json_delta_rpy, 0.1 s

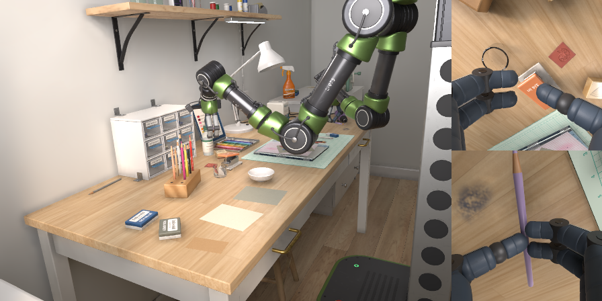R 372 -523 782, 2 0 -100, 45 89 1, 0, tips 0 -8 129, 12 7 131, -12 7 131. L 601 220 872, 0 0 -100, 71 -71 0, 17, tips 0 18 130, 12 -17 131, -12 -16 130. Base. Camera -117 1251 1188, 52 -81 -28, -85 -52 -6

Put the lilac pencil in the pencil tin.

{"right": {"position": {"x": 17.7, "y": 16.7, "z": 4.7}, "rotation": {"roll": 0.4, "pitch": -3.8, "yaw": 0.0}}}
